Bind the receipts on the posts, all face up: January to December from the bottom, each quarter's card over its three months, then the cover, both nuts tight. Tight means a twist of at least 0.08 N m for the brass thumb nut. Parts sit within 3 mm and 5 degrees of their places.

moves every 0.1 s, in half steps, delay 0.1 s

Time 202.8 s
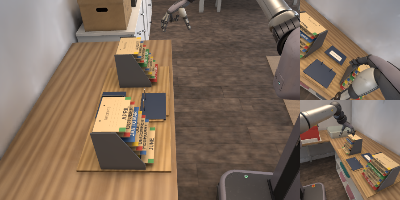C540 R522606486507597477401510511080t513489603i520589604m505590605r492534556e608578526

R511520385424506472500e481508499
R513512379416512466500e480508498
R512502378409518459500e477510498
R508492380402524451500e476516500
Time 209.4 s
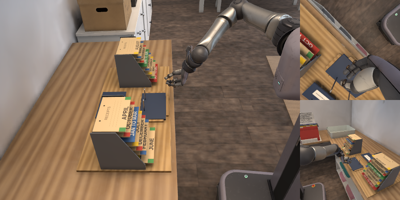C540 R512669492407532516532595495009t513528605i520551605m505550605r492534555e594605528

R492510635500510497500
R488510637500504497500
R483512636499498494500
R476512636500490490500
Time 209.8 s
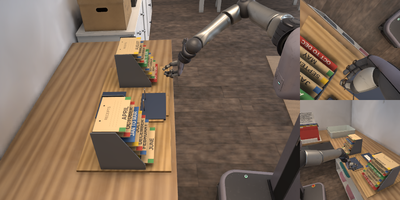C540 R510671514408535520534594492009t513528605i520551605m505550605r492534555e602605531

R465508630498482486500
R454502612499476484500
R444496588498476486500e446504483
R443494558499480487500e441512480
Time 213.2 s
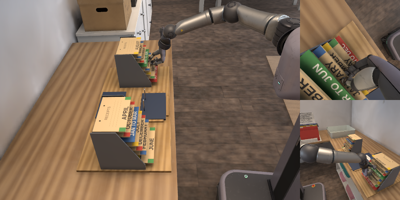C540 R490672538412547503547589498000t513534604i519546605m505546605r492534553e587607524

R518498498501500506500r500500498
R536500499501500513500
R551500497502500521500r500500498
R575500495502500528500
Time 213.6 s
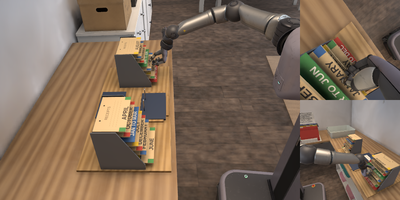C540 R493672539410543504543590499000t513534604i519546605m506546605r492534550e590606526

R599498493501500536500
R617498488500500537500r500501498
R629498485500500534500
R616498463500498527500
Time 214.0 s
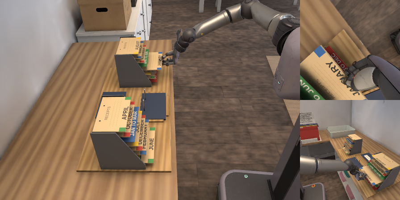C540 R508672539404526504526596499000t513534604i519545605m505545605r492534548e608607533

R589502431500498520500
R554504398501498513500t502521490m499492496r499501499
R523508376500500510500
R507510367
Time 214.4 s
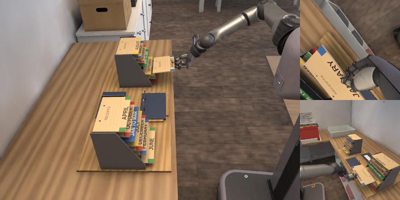C540 R522672528401516504516599500000t513534604i519545605m505544604r491535547e627610534

R499510364501500506500
R501508362501500506500
R503508362
R503508362499500504500
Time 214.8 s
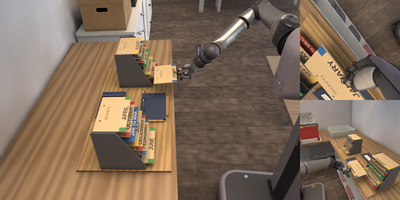C540 R523674507401513504513599500000t513534604i519545605m505544604r491536547e621610534

R503508362499500504500e406510487
R499506368e399520476
R497504382e407522475
R496502403t501521490e415516471
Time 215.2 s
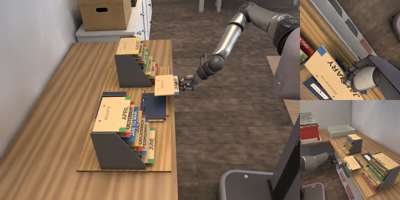C540 R523675486401511504511599500000t513534604i519545605m505544604r491536547e606611532

R495500425e433512474
R497500449e454506482
R499500470
hold
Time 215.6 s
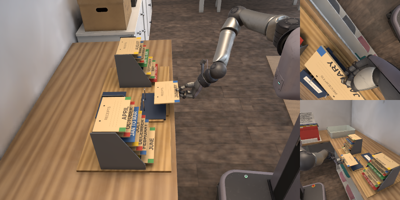C540 R523675475401511504511599500000t512534604i519545605m505544604r491536547e594613528

hold
R500498497
hold
Rm500492497r500498501
hold
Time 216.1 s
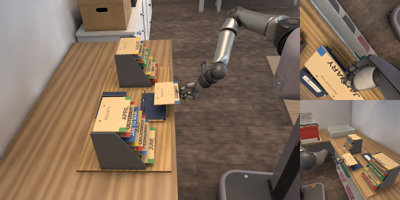C540 R523676474401511504511599500000t512534604i519545605m505544604r491536547e593613527

Rr501498501
Rr501498502
Ri499491496
hold
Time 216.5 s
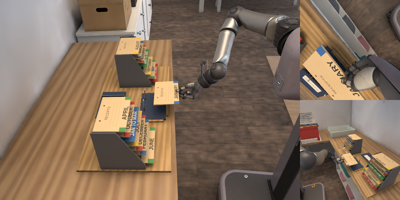C540 R523675474401511504511599500000t513534604i519545605m506545605r492533549e593613527

hold
hold
hold
hold
R477492498503498502500
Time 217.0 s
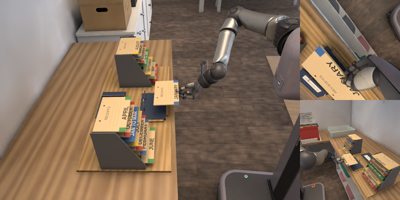C540 R523675474401511504511599500000t512534604i519545604m506545605r492532549e593613527

R454486499
R434488499504498505500
R430494501
R437502502502498501500
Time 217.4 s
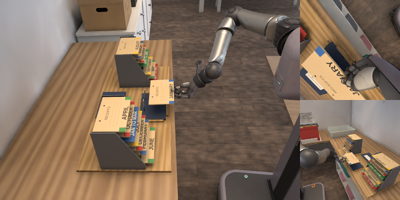C540 R516674474400509503509600501000t512534604i519545604m506545605r492532549e590612526

R447504501
R463506500
R476506500
R488508499
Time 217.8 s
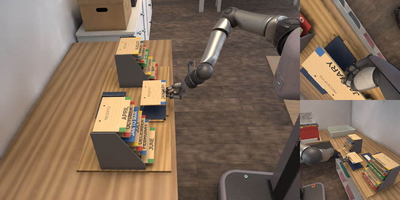C540 R508675474400509503509600502000t512534604i519545604m506545605r492532549e585612523

R494510498
R498510499
R501512498
R501508498
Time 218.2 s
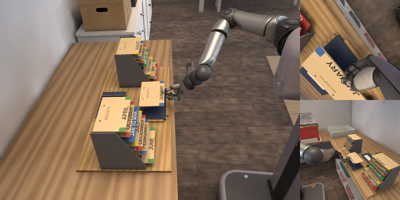C540 R506677474400509503509600502000t512534604i519545604m506545605r492532549e584613522

hold
hold
R501500498
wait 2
R501508498499500494500
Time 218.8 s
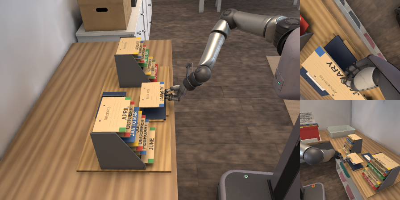C540 R507678474400509503509600502000t512534604i519545604m506545605r492532549e584613522

R501518498499500487500
R500528497500500480500
R498532499499500477500
R497532498499500477500
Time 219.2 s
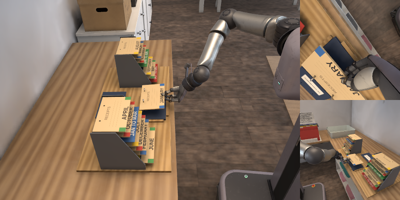C540 R507680474401514503514599501000t512534604i519545604m506545605r492532549e583613521

R498530499498500479500
R497520498499500484500
R498512499
hold
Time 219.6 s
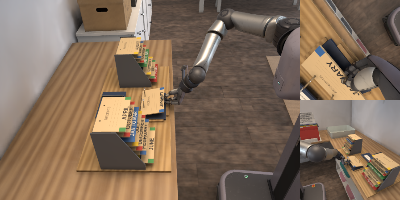C540 R506686474404527502527596501000t512534604i519545604m506545605r492532549e580612519

hold
hold
hold
R506498499t500511496i499496498m499496498
R512496497t500501500i500499500m500499500
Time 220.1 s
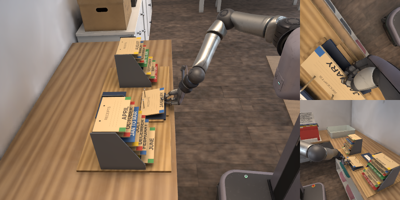C540 R506686474404527503528596501000t512534604i519545604m506545605r492532549e580612519

R530494497t500499500i500501500m500501500
R545492493500500503500t500498500i500503500m500503500
R552492483505500514500t500497499i500504499m500504499
R545494471507500525500i500503500m500505500r500500501
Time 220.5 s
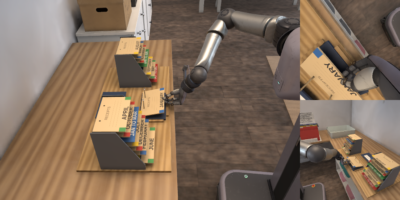C540 R509686474404527502527596501002t512531604i520546605m506546605r492532549e581612520

R530498455510500537500t500497500i500502501m500503500r500501504
R514498439511500543500i500501501m499502500
R506494410514500542500r500501504
R500490384513500537500i500501500r500501503
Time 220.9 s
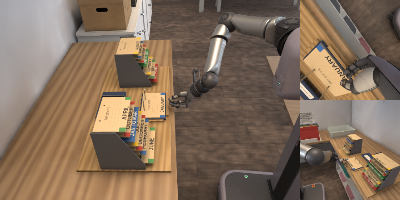C540 R515685469401511503512599505009t512528604i520550605m506551605r492533552e581617519

R497486364513500527500
R492484354509500514500
R486482352506500502500
R478480353503500490500
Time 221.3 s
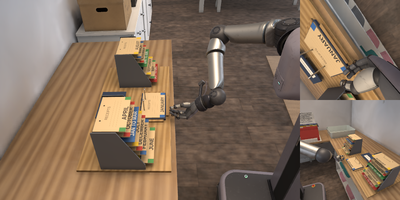C540 R515683450400495504495599512010t512528604i520551605m505551605r492534555e570626505

R466480362496502475500
R455478374491504464500
R444478393486504458500
R440480412484504454500e476490431
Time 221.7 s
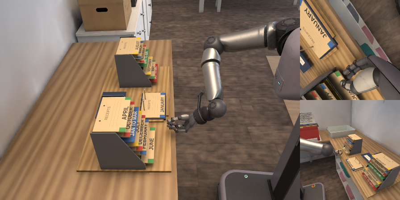C540 R511681430400501504502599513011t512528604i520551605m505551605r492534555e561628487

R437482430482502453500
R438484443483502456500
R442488458485500459500
R448490470487500466500
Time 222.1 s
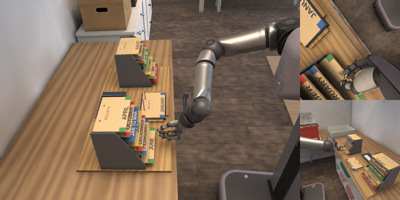C540 R500678415405529506530595504011t512528604i520551605m505551605r492534555e557626477

R460494481492500474500
R471496489494500481500
hold
R492498497
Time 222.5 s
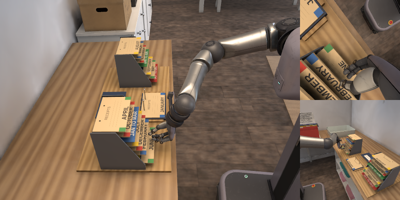C540 R493678411411545504545589499011t512528604i520551605m505551605r492534555e556625470

hold
hold
hold
hold
hold
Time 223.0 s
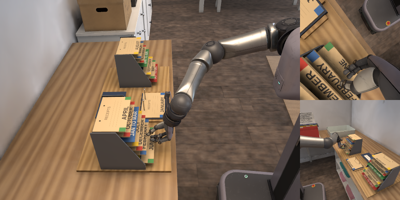C540 R492678411412547503547588498011t512528604i520551605m505551605r492534555e556625469

R502498501
R500498503
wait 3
R493498500
R486498499
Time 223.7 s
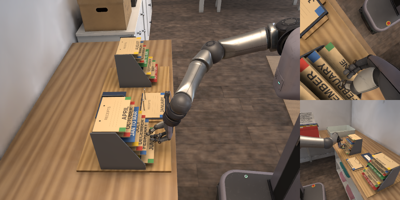C540 R492678411412547503547588498011t512528604i520551605m505551605r492534555e556625470

R478498499
R476498500
hold
hold
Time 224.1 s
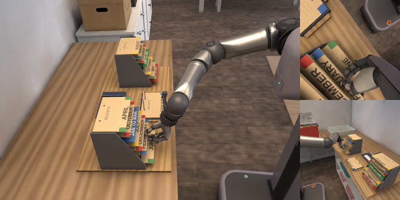C540 R489678411412547503547588498011t512528604i520551605m505551605r492534555e555624468

hold
hold
Rt500504500i500497500m500496500
Ri500496500
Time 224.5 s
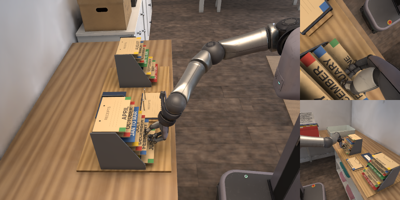C540 R488678411412547503547588498010t512528604i520551605m505551605r492534555e555624467

Rt500504500i500496500m500496500
Rt500504500i500495500m500495500
Rt500499500i500495500m500495500
Rt501504499i500498499m500499499
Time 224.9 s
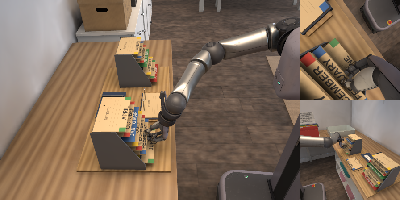C540 R488678411412547503547588498003t512531605i520547606m505547606r492534555e555624467

Rt502514495i499496498m499496497r500500498
Rt503523490i498493496m499493495
Rt503522490i498491496m499491495r500500497
Ri498489496m500490495
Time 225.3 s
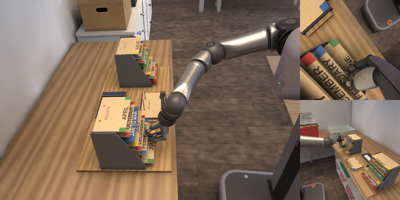C540 R488678411412547503547588498000t513534604i520546605m505546605r492534554e555624467

Ri497489495r500500498
R511500498501500506500i497489495r500500498
R524500498502500511500t502519491r500500498
R544500497502500518500
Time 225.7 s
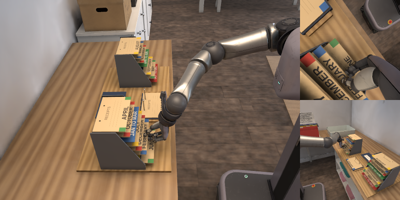C540 R488678411411546503546589498000t513534604i520546605m507546605r492534551e555624468

R562500496502500524500r500500498
R588500494502500531500
R611500494501500536500
R627500495501500536500r500501499e513524534
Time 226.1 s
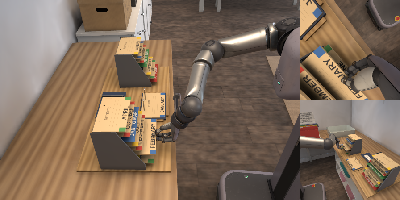C540 R496678411407536504536593499000t513534604i520546605m507546605r492534549e556625473

R629498502501500530500
R610498532501500523500
R580496567500500517500i498491496r499501499
R547496603501502513500
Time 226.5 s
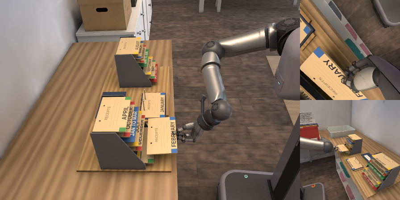C540 R517677413402518504518598500000t513534604i520545605m507545604r492535548e558629478

R524496624
R513496633501500506500
R509494635
R510494633500500503500
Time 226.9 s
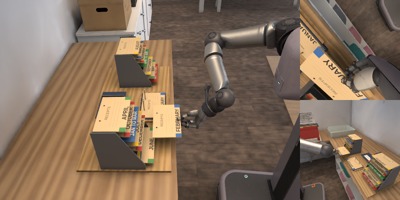C540 R521677432401513504513599500000t513534604i520545604m507545604r491536547e563626495

R512494634500500503500
R512494634499502504500
R510496633
R507496621500502503500
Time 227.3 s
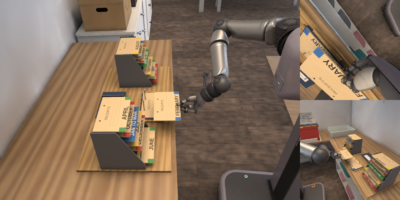C540 R522676454401511504511599499000t513534604i520545604m507545604r491536547e575621514

R506498605
R503498581502500501500
R503498561
R501498536
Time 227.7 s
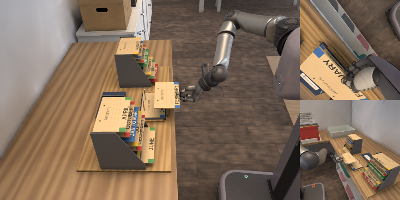C540 R523676470401511504511599499000t513534604i520545604m507545604r491536547e590616525

hold
hold
hold
hold
hold
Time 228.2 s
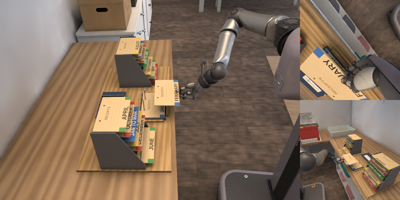C540 R523676474401510504510599500000t513534604i520545604m507545604r491536547e594615527

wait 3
Rt503520491i498492497m498490495r500498501
hold
Rr501498501
Rm497491495r501498501
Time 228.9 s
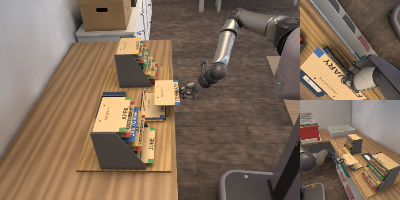C540 R523676474401510504510599500000t513533604i520545605m507545604r491534548e594615527

hold
hold
hold
hold
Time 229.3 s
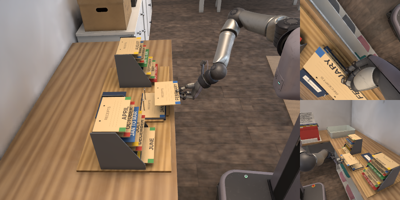C540 R523676474401510504510599500000t513533604i520545605m504545604r492532549e594615527

hold
R477492498504504501500
R452488498509508501500
R431488500509510501500
R428496500
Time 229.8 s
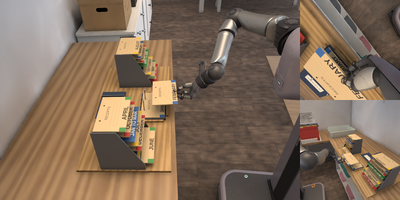C540 R519675474401510507510599502000t513533604i520545605m504545604r492532549e591615526

R436502500
R447504501
R463506500
R476506500
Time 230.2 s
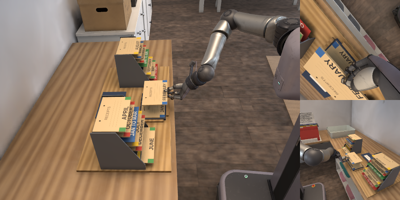C540 R509675474401510509510599503000t513533604i520545605m504545604r492532549e585614522

R488508499
R494510498e500514497
R498510499e500512497
R501512498
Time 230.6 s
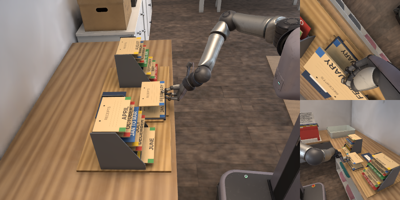C540 R506677474401510509510599503000t513533604i520545605m504545604r492532549e583615521

hold
hold
hold
hold
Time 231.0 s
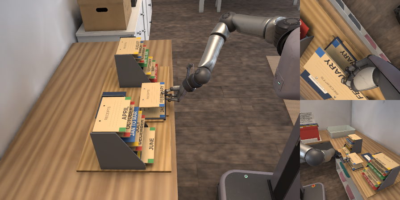C540 R506678474401510509510599503000t513533604i520545605m504545604r492532549e583616521

R498510499500500493500
R498520499501500486500
R498528499500500480500
R500530497499500477500
R498532499499500477500
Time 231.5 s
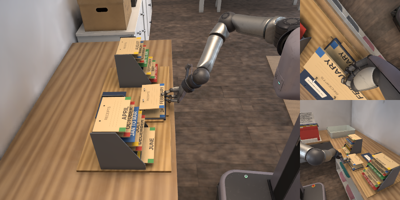C540 R506681474402515509516599503000t513533604i520545605m504545604r492532549e582616520

R498530499500500480500
R498522499499500484500
hold
hold
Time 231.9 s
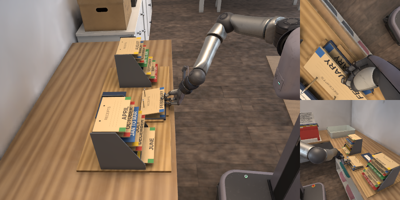C540 R506686474404526509527596503000t513533604i520545605m504545604r492532549e579616518

hold
hold
R504496498t502515494i498494498m500493497
R512496497t501505498i499498499m500498499
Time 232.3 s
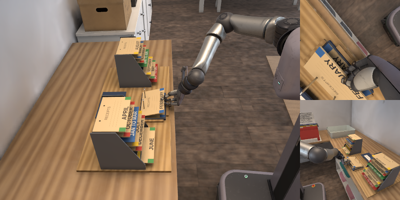C540 R506687474404528509529596503000t513533604i520545605m504545604r492532549e579616518

R530492497t500499500i500501500m500501500
R546490498500502497500t500498500i501502500m500502500
R553488511497506488500t500497500i500503500m500503500
R548484530494510478500i500503500
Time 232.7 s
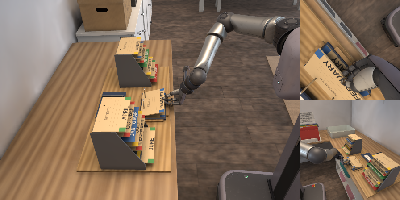C540 R508686474405528509529596503002t513532604i520547605m504546604r492532549e580615519

R528478560489512470500t500498500i500503500m501503500r500501503
R508468585489514467500t500498500m501502501r500501504
R488454605490516473500m501502501r500501505
R473442616491514481500
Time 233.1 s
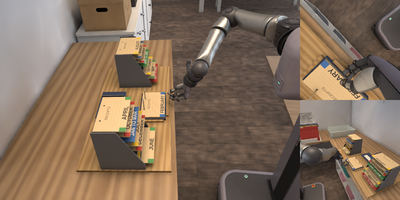C540 R515684482410542513541591497008t513529604i520550605m505549604r492533551e586611524

R465434620495512489500r500501502
R461430622496510495500m500501500e540482519
R458428623r500500501
R456428623
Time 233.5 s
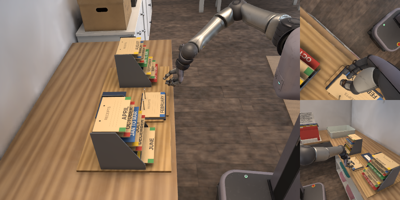C540 R510675501415550518549587490009t513528604i520550605m505550605r492534555e593605528

R452430621502498501500
R446430619502492504500
R441434613502484504500
R436438606501478506500
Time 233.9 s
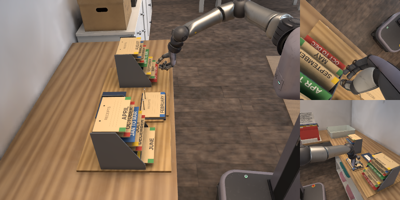C540 R502664520415550518549587490010t513528604i520550605m505551605r492533555e596603529

R432450587502476504500
R434464568502478504500
R441478544502484504500
R454488526500490503500
